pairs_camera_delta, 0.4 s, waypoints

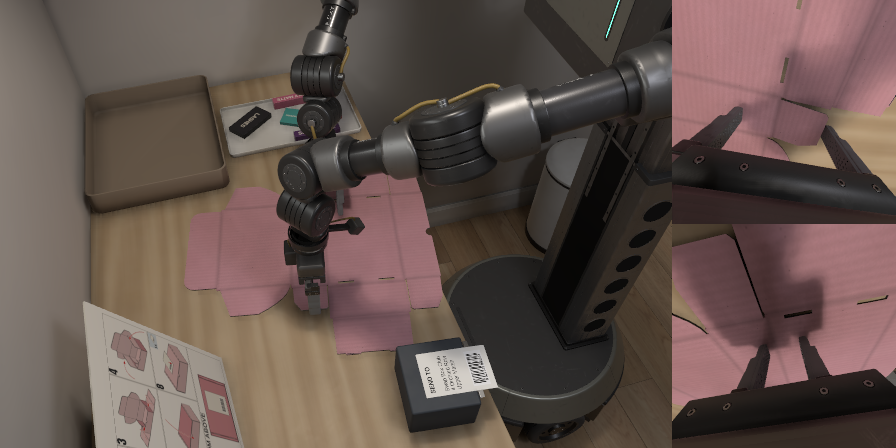R -18 -30 1283, 7 87 49, 99 -11 6, 42. L -43 108 1144, 3 64 77, 8 76 -64, 110. Camera 1770, -3 -65 -76

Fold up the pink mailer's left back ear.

R: position x=+0 y=+4 z=+7 rotation rx=+0.1 ry=-0.2 rz=+0.2 grip=-1 | L: position x=-6 y=-35 z=-2 rotation rx=+1.1 ry=+0.1 rz=+0.0 grip=-10
